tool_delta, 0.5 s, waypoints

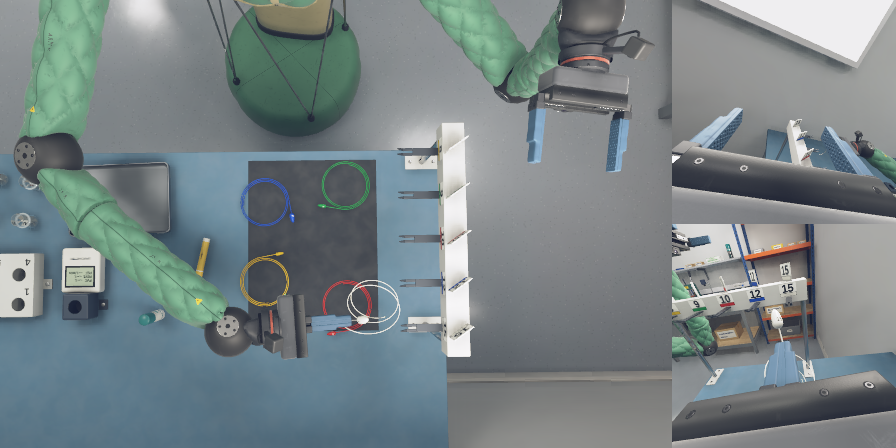R 18 899 -123, 99 14 7, 8 -6 -99, 0. L 342 676 136, -10 7 -99, -99 -11 9, 110. Camera 1152, 0 100 6, 100 0 0

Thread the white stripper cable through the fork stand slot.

R517516541493516508500 L500500500500500500500
